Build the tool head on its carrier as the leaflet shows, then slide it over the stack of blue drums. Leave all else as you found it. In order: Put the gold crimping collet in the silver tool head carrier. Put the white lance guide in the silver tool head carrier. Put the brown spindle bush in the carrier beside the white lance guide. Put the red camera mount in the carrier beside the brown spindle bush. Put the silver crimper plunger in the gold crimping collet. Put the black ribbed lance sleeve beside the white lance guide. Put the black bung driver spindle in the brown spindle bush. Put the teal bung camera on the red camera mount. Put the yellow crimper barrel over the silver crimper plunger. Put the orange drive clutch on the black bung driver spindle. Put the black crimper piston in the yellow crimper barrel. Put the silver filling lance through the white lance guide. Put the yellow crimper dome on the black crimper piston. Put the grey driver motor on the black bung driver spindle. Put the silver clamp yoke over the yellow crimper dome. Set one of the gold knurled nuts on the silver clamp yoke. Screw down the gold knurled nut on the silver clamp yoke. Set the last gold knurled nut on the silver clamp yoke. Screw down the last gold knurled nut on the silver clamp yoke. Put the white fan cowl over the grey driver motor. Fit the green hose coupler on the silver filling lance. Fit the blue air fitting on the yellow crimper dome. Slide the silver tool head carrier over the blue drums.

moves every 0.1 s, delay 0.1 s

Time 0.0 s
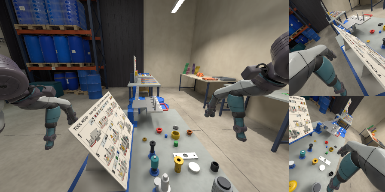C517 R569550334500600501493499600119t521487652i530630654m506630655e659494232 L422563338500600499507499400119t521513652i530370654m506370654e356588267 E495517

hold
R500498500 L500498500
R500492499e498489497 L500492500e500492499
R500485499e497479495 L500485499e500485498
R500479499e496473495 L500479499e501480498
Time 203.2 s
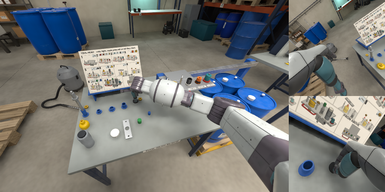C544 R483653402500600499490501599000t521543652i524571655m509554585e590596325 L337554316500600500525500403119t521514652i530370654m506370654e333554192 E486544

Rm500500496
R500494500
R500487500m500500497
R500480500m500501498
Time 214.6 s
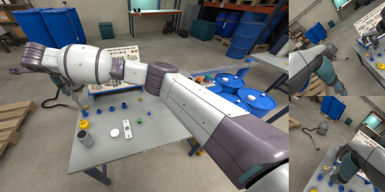C544 R393598369500600500473500596065t522515653i533600654m509600655e515560337 L337553316500600500525500403119t521514652i530370654m506370654e333554192 E486544

R500533500t500504500i500495500m500495500e502517497
R501531501t500504500i500495500m500495500e502516497
R501523500500500500500t500504500i500495500m500495500
R500517500t500504500i500495500m500495500
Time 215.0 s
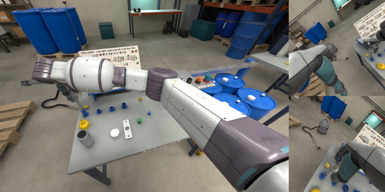C544 R393612368500600500473500596054t522520653i533594654m509594655e516566336 L337554316500600500525500403119t521514652i530370654m506370654e333554192 E486544

R500508500t499504500i500495500m500495500
Rt499504500i500496500m500495500
Rt500505500i500495500m500495500
Rt500505500i500496500m500495500
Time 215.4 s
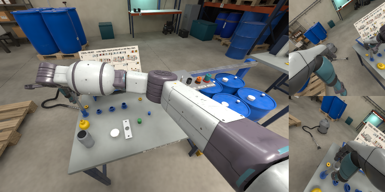C544 R393615368500600500473500596042t521525653i533587654m509587655e516568336 L337554316500600500525500403119t521514652i530370654m506370654e333554192 E486544

Rt500505500i500496500m500495500
Rt500505500i500496500m500495500
Rt500505500i500496500m500495500
Rt500505500i500495500m500495500
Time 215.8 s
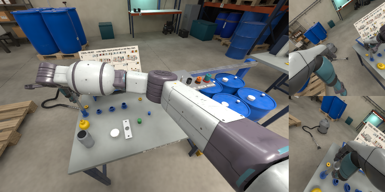C544 R393615368500600500473500596032t521530654i533583655m509581655e516568336 L337554316500600500525500403119t521514652i530370654m506370654e333554192 E486544

Rt500503499i500499500m500499499
Rt501515496i499495498m500494497
Rt502525492i499490496m499490495
Rt503529491i498486496m499487495
Rm499487495
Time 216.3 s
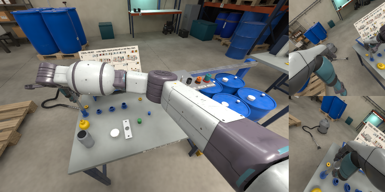C544 R393615368500600500473500596027t522534653i534581654m509580654e516568335 L337554316500600500525500403119t521514652i530370654m506370654e333554192 E486544

Rt502527492i498485496m500486495
hold
Ri498486496
R500497500
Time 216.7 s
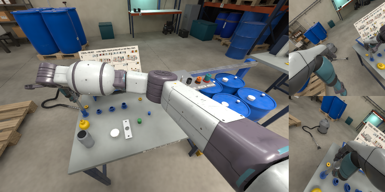C544 R393615368500600500473500596026t522533653i534581654m509579654e516568336 L337554316500600500525500403119t521514652i530370654m506370654e333554192 E486544

R500494500
R500487500
R500481500
R499474500
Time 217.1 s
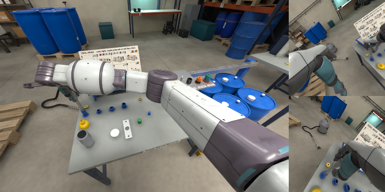C544 R393612368500600500473500596026t522534653i534581654m509579654e516566336 L337554316500600500525500403119t521514652i530370654m506370654e333554192 E486544

R500471500e498483504
R500471500e498482504
R500476500e498486502
R500484500
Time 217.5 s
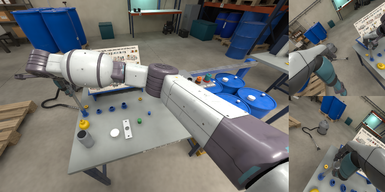C544 R393601368500600500473500596026t522534653i534581654m509579654e516561337 L337553316500600500525500403119t521514652i530370654m506370654e333554192 E486544

hold
R500499499
hold
hold
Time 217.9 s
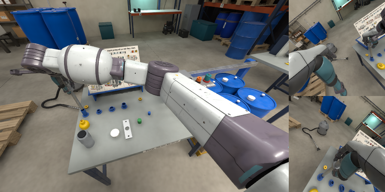C544 R393598369500600500473500596026t522534653i534581654m509579654e515559337 L337554316500600500525500403119t521514652i530370654m506370654e333554192 E486544

hold
R508494502
R517487505
R529480509
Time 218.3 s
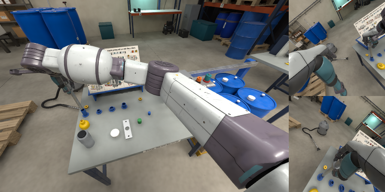C544 R394597369500600500473500596026t522534653i534581654m509579654e516559338 L337554316500600500525500403119t521514652i530370654m506370654e333554192 E486544

R538475510e534489512
R545472513e540488512
R547471513e542489510
R547472513e542489508
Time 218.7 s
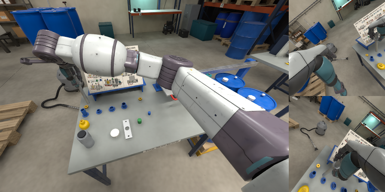C544 R409587373500600500473500596026t522534653i534581654m509579654e530556342 L337554316500600500524500403119t521514652i530370654m506370654e333554192 E486544

R547472513e541488507
R547472514e541489505
R547472514e541489503
R548473513e541489501
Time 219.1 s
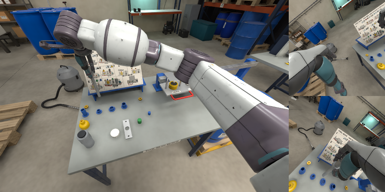C544 R429576378499600500473500596026t522534653i534581654m509579654e549551345 L337554316500600500524500403119t521514652i530370654m506370654e333554192 E486544

R549474513e541489500
R549474513e541490498
R549475513e539489497
R549477512e540491495
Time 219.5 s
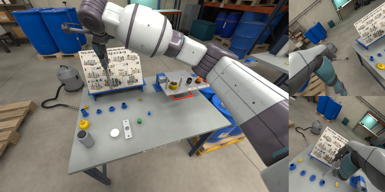C544 R452564385499600500473500596026t522534653i534581654m509579654e571546344 L337554316500600500524500403119t521514652i530370654m506370654e333554192 E486544

R550480512e541493493
R550479512e539492492
R551481512e540493490
R552483511e540495488
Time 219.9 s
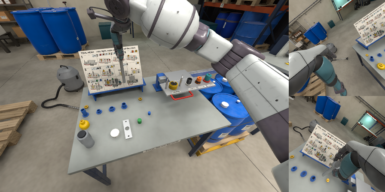C544 R471556389499600500473500596026t522534653i534581654m509579654e584544342 L337553316500600500525500403119t521514652i530370654m506370654e333554192 E486544

R552483511e541495486
R553487511e539497485
R553488511e538497484
R553489510e538498482
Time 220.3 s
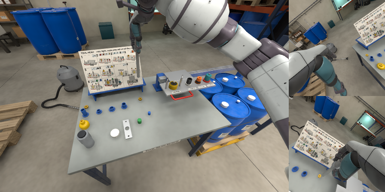C544 R494550394500600500473500596026t522534653i534581654m509579654e602542336 L337554316500600500524500403119t521514652i530370654m506370654e333554192 E486544

R554490509e538498480
R554491509
R555494509
R554495508
